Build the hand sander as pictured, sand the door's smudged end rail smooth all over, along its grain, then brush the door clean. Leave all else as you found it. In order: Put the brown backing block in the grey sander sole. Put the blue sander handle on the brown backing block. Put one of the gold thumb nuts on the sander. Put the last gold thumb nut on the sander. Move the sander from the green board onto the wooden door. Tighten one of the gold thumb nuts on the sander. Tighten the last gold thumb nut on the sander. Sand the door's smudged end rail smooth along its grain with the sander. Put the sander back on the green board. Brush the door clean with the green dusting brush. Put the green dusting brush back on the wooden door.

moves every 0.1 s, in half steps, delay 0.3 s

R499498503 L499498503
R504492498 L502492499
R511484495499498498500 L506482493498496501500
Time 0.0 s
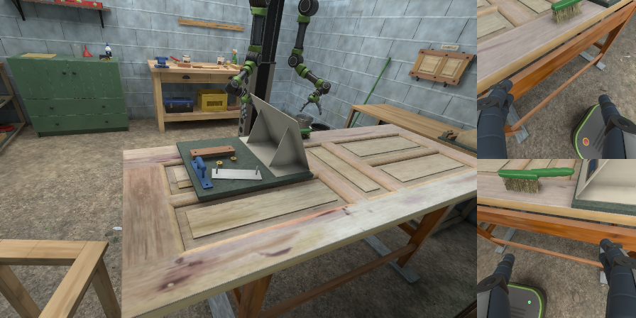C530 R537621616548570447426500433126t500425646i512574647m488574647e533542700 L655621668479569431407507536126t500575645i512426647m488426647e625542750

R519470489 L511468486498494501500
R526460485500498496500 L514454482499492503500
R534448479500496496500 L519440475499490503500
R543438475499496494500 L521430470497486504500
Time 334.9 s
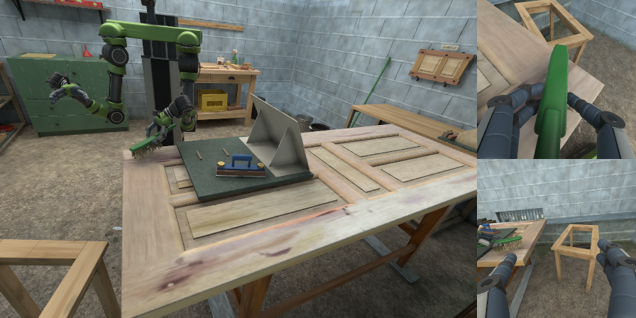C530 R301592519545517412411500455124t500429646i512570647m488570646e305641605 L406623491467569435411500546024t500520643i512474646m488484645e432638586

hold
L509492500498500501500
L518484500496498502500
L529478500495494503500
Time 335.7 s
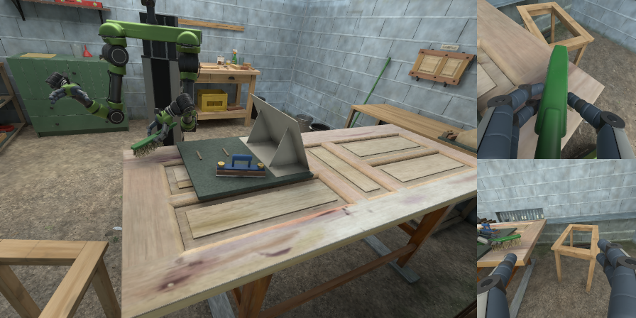C530 R301592519545517412411500455124t500429646i512570647m488570646e305641605 L409620490467567434411500545024t500521643i512475646m488484644e433638585

L572458501495482503500
L581456499495480503500
L590452499495476503500
L598450498496470502500
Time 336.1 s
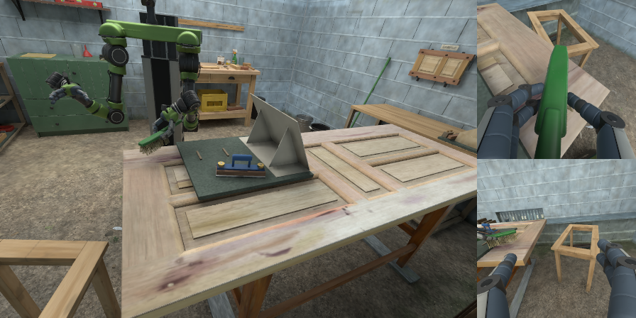C530 R301592519545517412411500455124t500429646i512570647m488570646e305641605 L417615490470565430408499539024t500521643i512475646m488484644e436637584

L607448498498466501500
L615442494500462500500
L619438494500460500500
L621434493500456500500
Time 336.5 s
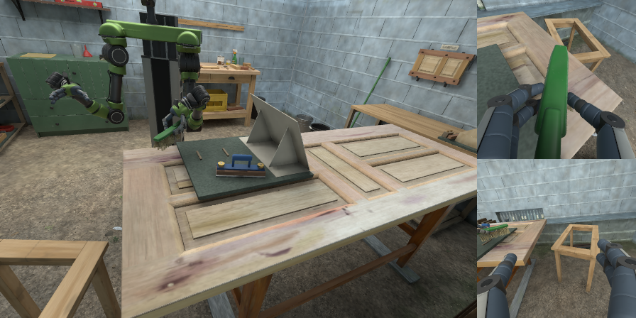C530 R301592519545517412411500455124t500429646i512570647m488570646e305641605 L433607490479563425403499525024t500521643i512475646m488484644e441636582

L620432496500456500500
L619428499500454500500
L616426502499456498500i500529488m500512495
L613422506499456498500
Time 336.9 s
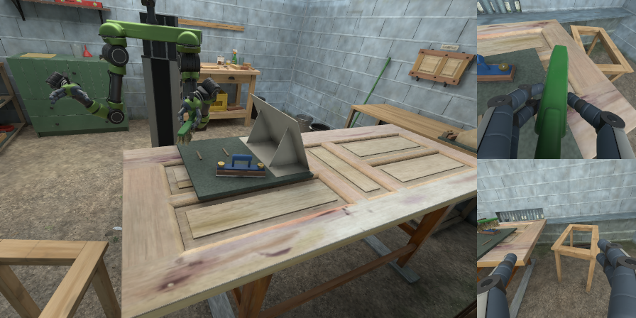C530 R301592519545517412411500455124t500429646i512570647m488570646e305641605 L454597488497563422400498502024t500521643i512475646m488484644e449632577

L612420511497456499500
L611418518496456502500
L609416524496456500500
L608416531496456500500
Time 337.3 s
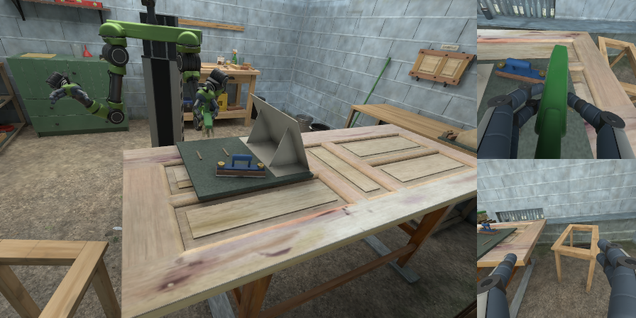C530 R301592519545517412411500455124t500429646i512570647m488570646e305642605 L475585488518563424403498476024t500521643i512475646m488484644e459625570

L606418536496456500500
L604420546494458501500
L603422553493458499500
L602426560493458499500
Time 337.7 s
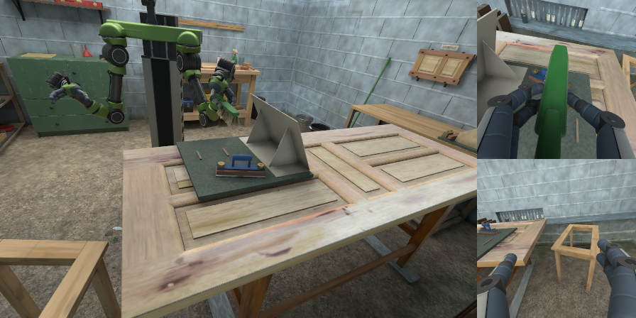C530 R301592519545517412411500455124t500429646i512570647m488570646e305642605 L495571492537562431413497451024t500521643i512475646m488484644e469616565

L602434565493458499500
L601442574495458498500
L602452580496458497500
L600464585496458497500t500477491m500512496
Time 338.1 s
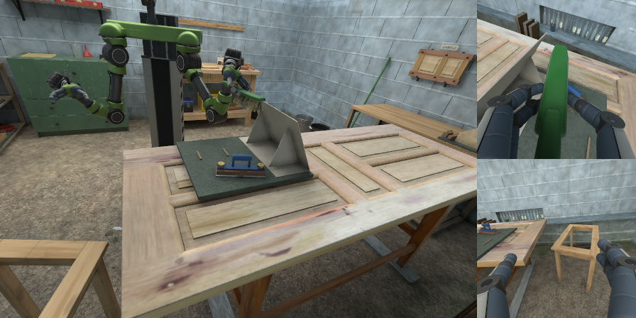C530 R301592519545517412411500455124t500429646i512570647m488570646e305642605 L513558500553560440428495431024t500521643i512475646m488484644e479608564

L600478590499460498500
L599494592500460500500
L599508592502462499500
L597524591503464501500
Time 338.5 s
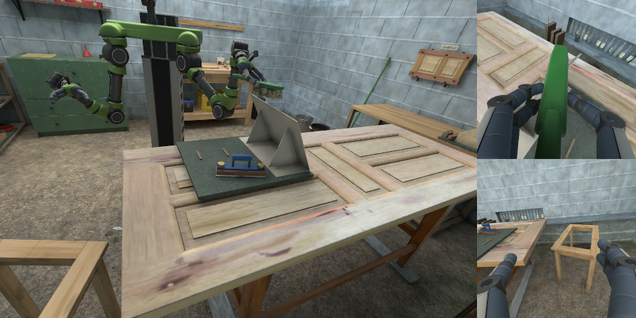C530 R302592519545517412411500455124t500429646i512570647m488570646e305641605 L532549514567558454447493415024t500521643i512475646m488484644e488602568

L594536590505466502500
L590550588506466504500
L589560584506468504500
L584570580506468504500
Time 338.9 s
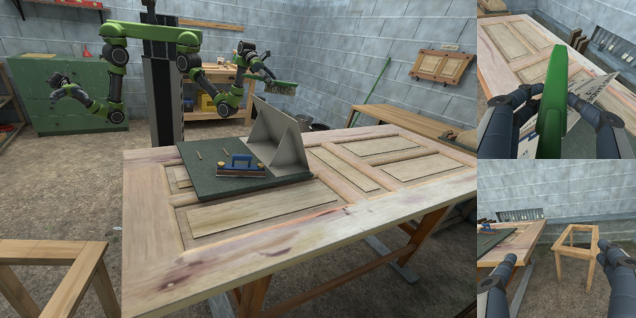C530 R302592519545517412411500455124t500429646i512570647m488570646e305641605 L550551530575559470468494406024t500521644i512475646m488484645e494602576

L582578574504470505500
L577584570504470505500
L576590568505470506500
L575594564505470506500
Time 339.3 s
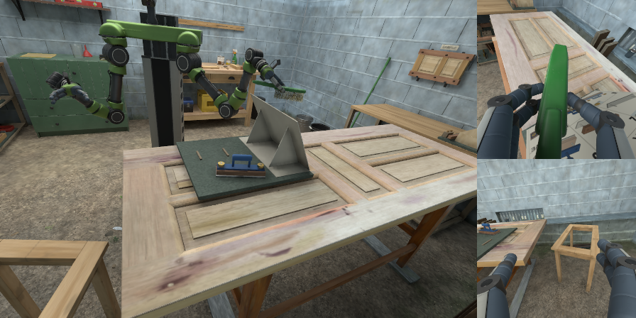C530 R302592519545517412411500455124t500429646i512570647m488570646e305641605 L566561545578562488487496401024t500521644i512475646m488484645e495606584

L570596560503472505500
L566596555502472504500
L562594550502474504500
L556590544501474502500
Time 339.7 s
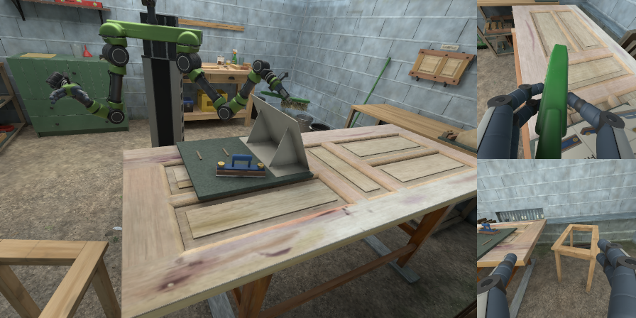C530 R302592519545517412411500455124t500429646i512570647m488570646e305641605 L580577557576565503505499400024t500521644i512475646m488484645e492612591

L549582539500476500500
L532554525
L514524511
L502502504t500478491m500511496
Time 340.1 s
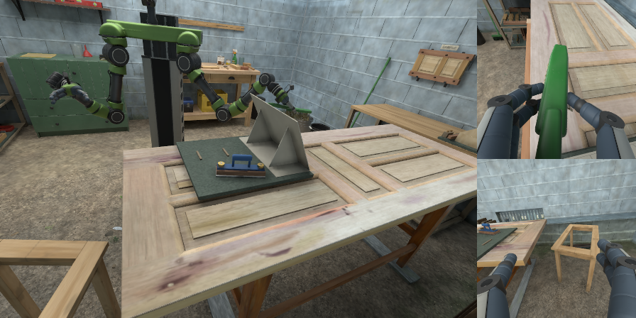C530 R302592519545517412411500455124t500429646i512570647m488570646e305641605 L592594566572567516521501402024t500521644i512475646m488484645e489617595

hold
L498496501502500499500
L498496501
hold
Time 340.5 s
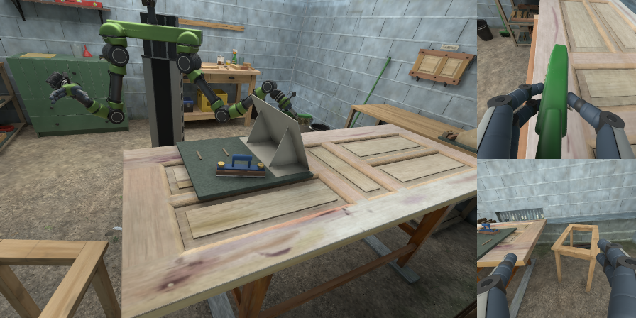C530 R302592519545517412411500455124t500429646i512570647m488570646e305641605 L596602569571567521528501404024t500521644i512475646m488484645e488619596

L499500503500498500500
L511520510499492498500
L526544518499486498500
L535560523499484498500
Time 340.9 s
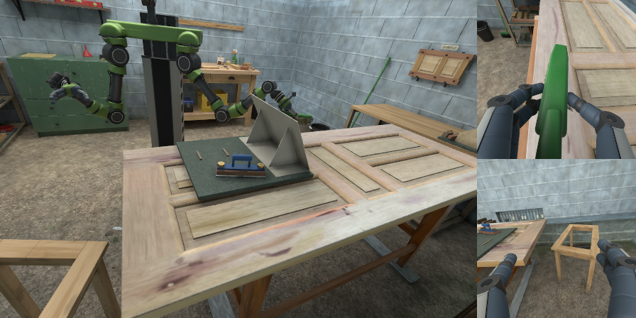C530 R302592519545517412411500455124t500429646i512570647m488570646e305641605 L596602569571567522528501404024t500521644i512475646m488484645e488619596

L537562522501484497500
L533556518500484496500
L529548515500486496500
L525540510499488494500
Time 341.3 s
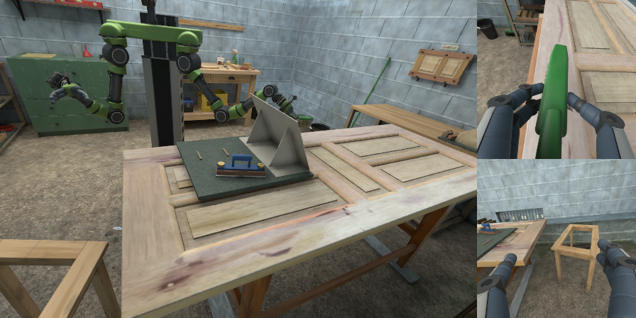C530 R302592519545517412411500455124t500429646i512570647m488570646e305641605 L600608571570566526534501406024t500521644i512475646m488484645e487619597

L522532509499490494500
L519528507498492496500
L515522504498492496500
L508514503
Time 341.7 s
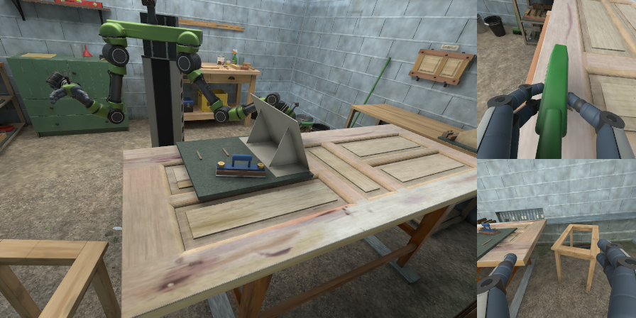C530 R302592519545517412411500455124t500429646i512570647m488570646e305641605 L606618574569565532542500409024t500521644i512475646m488484645e487620597

hold
hold
hold
Lt500478492i500529487
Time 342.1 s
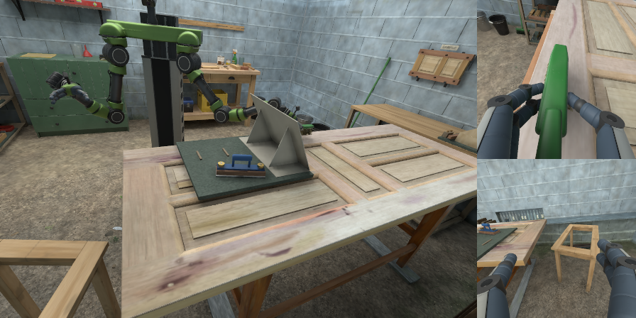C530 R302592519545517412411500455124t500429646i512570647m488570646e305641605 L609623575568564535547499412024t500521644i512475646m488484645e487620597

hold
L497494504
Lt500477491m500509497
L496494502
L496494502
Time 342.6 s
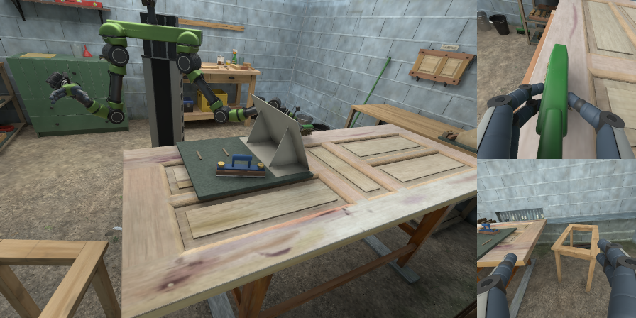C530 R302592519545517412411500455124t500429646i512570647m488570646e305641605 L609623575569564535547499412024t500521644i512475645m488484644e487620597

hold
hold
Lt500478491i500527488m500508497
L496498500
